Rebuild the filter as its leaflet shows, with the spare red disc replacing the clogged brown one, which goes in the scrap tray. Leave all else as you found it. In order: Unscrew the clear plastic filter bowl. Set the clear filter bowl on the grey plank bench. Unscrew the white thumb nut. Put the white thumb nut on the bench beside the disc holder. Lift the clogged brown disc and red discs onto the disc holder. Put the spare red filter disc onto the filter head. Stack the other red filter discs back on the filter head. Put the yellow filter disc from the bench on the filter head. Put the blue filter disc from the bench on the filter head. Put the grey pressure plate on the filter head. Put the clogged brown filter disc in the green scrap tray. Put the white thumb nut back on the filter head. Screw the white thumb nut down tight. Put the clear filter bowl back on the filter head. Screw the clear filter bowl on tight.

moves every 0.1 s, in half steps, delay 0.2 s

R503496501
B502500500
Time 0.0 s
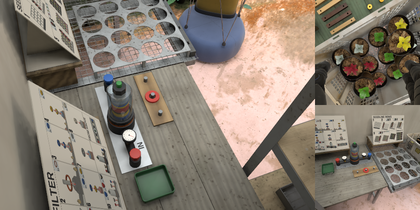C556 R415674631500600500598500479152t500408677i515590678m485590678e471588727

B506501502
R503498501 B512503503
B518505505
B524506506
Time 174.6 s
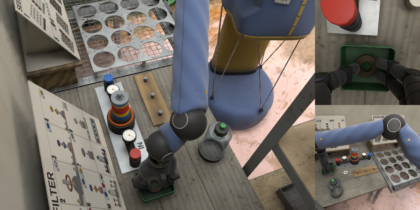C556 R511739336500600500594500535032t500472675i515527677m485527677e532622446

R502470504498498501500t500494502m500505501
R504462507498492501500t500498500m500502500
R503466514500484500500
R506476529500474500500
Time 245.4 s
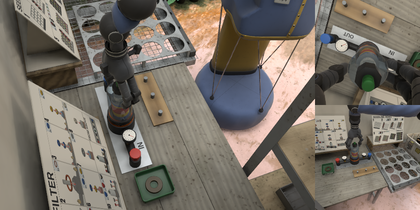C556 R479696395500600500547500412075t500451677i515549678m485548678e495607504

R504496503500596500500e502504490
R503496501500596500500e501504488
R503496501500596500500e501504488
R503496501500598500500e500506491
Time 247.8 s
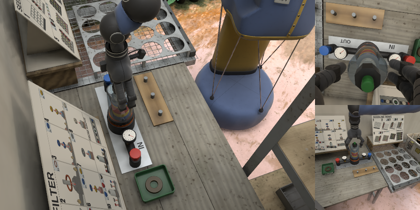C556 R480696395500600501557500418090t500443677i515555678m485555678e508591503

R502496504499390498500
R502496504500392500500
R503496501498390501500
R503496501498390501500
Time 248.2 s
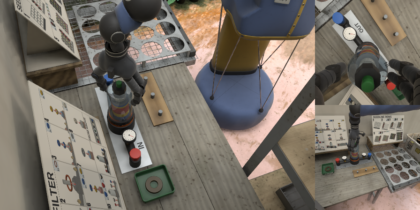C556 R480696395501600501599500484090t500443677i515555678m485555678e516584501

R502496504498390501500
R502496504498394501500
R502496504497400499500
R502496504499402498500e513498486
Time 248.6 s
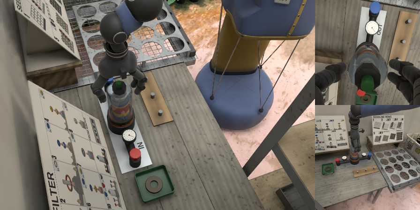C556 R480696394500600500580500561090t500443677i515555678m485555678e525578500

R502496504500404500500e497506490
R501496502498406501500e492510493
R503496501498406501500e493508495
R504496503500404500500e494508492
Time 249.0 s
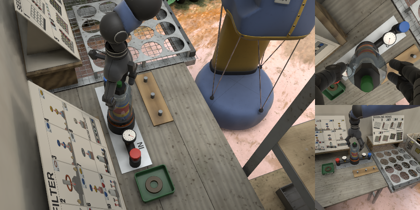C556 R480696395500600500520500598090t500443677i515555678m485555678e527577499

R503494501500404500500e495508491
R503496501499404498500e495508491
R501496502499406498500e495508491
R502496504500406500500e494508492
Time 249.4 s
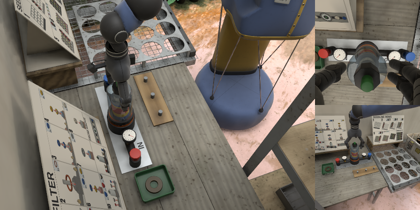C556 R480696394500600500451500587090t500443677i515555678m485555678e527577499

R502496504498406501500e494510492
R501496502498404501500e494510492
R501496502500406500500e495508489
R504496503500434500500
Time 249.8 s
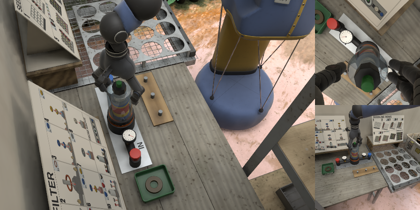C556 R480696395500600500407500536090t500443677i515555678m485555678e527577499

R504496503500470500500e495508491
hold
hold
R501496502500504500500t500501500i500499500m500499500
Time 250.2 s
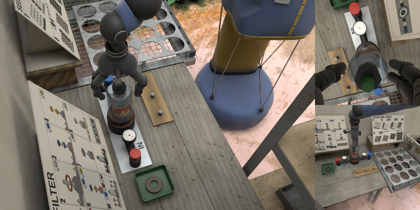C556 R480696395500600500400500496090t500443677i515555678m485555678e527577499

R503496501500506500500t500509500i500490500m500490500e483516493
R503496501500506500500t500511500i500488500m500488500e476520497
R501498502500512500500t500501500i500499500m500499500e474522498
R502498504500550500500t500505499i500498499m500497499
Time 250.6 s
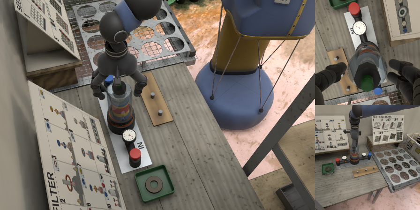C556 R480696394500600500400500499080t500448677i515550678m485550678e525578500

R504498503500590500500t500512498i500494499m500493499
R501498502500610500500t500515498i500489499m500489499
R501496502501610502500e453542497
R501496502503610501500t500517498i500487499m500488499
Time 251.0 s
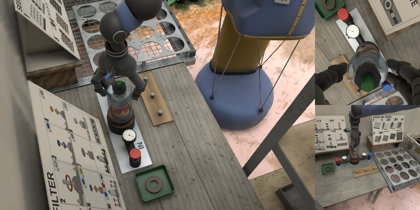C556 R480696394500600500410501543076t500450676i515549678m485548678e517583502

R501496502502608499500
R501496502500600500500
R502496504500592500500
R502496504500590500500e479526490
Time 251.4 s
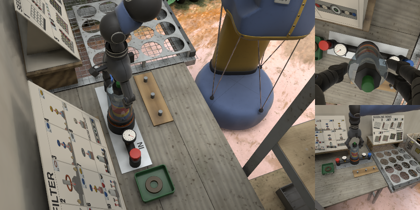C556 R480696394500600500468500595075t500450676i515548678m485547678e509590503

R502496504501596502500
R502496504501604502500
R502496504500604500500
R502496504502602499500
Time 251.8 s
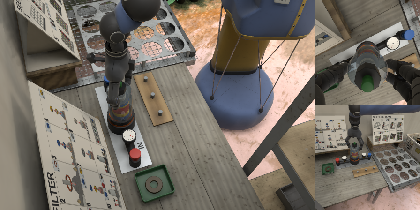C556 R480697394500600500536501593075t500450676i515548678m485547678e504595504

R502496504502602499500
R504496503500602500500
R502496504500602500500
R502496504502602499500
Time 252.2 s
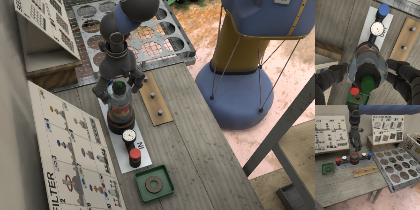C556 R480697394500600500591500542075t500450676i515548678m485547678e499601504

R504496503502602499500
R504496503500600500500
R502496504500598500500
R504496503500598500500e495514489
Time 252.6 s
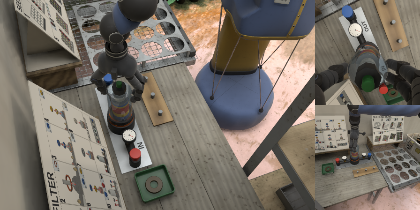C556 R480697394500600500595500469075t500450676i515548678m485548678e495606504

R504496503500598500500e501506488
R504496503500598500500e502504490
R503496501500596500500e502504490
R503496501500596500500e500504491
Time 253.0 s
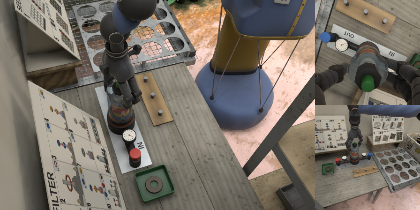C556 R480697395500600500550500414075t500450676i515548678m485548678e495607504

R501496502500598500500e500506491
R501496502500582500500
R503496501500546500500
hold
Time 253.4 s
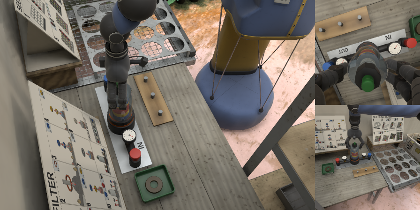C556 R479697395500600500484500401075t500450677i515548678m485548678e495607504

hold
R501496502500544500500e503500492
R501496502500582500500e503500492
R501496502500570500500
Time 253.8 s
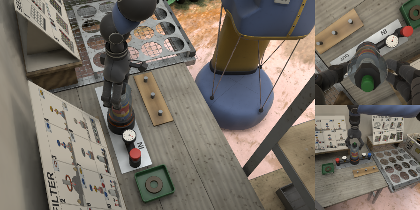C556 R480697394500600500471500404075t500450677i515547678m485548678e495607504

R503496501500534500500
hold
hold
R502498504500502500500t500515498i500490499m500490499e505498493
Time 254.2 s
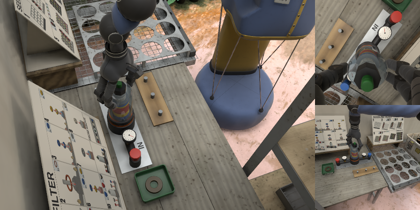C556 R480697394500600500438500422075t500450677i515547678m485547678e495607503

R502498504500500500500t500506500i500496500m500496500e510490493
R501496502t500499500i500501500m500501500e512488492
R503494501500500500500t500498500i500502500m500502500e512488492
R504484503500488500500t500497500i500503500m500503500e523474493
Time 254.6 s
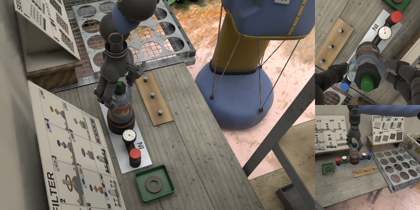C556 R480697394500600500439500421076t500449677i515548678m485548678e496605504

R504466503500476500500t500497500i500504500m500504500e538456492
R504438503498472501500t500490500i500511500m500510500e562434489
R504416503498470501500t500483500i500518500m500517500e568432488
R507404505500470500500t500484500i500517500m500517500
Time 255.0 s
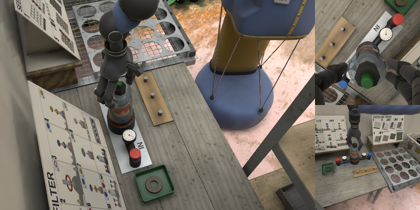C556 R480693394500600501449501414084t500445677i515551678m485552678e505595503

R513408507500470500500
R537422515500470500500
R562438524500470500500t500499500
R579458531501470502500
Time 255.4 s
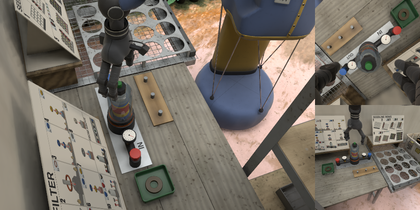C556 R482674395500600500469500405118t500428677i515569679m485569678e516583505

R581476530500470500500
R566488523500470500500
R541494515502472499500
R520498508502482499500
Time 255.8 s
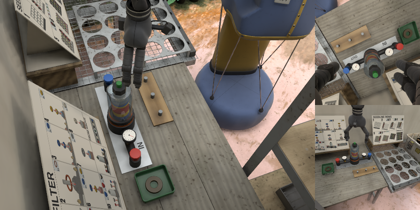C556 R497667401499600499491499400119t500428677i515570678m485570678e519577513

hold
R502498504
hold
hold
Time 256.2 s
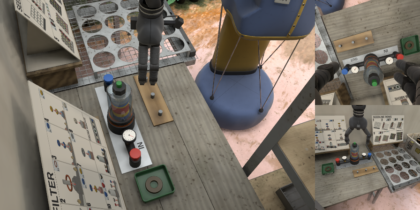C556 R501667402499600500502500400119t500428677i515570678m485570678e520576514

hold
hold
hold
hold
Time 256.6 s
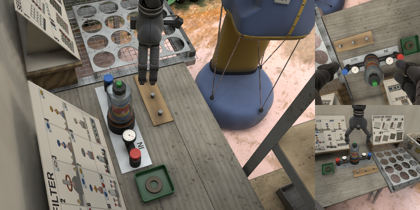C556 R501667402500600500501500400119t500428677i515570678m485570678e520576514

hold
hold
hold
hold
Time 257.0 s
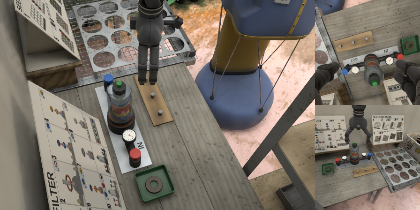C556 R501667402500600500501500400119t500428677i515570678m485570678e520576514

done
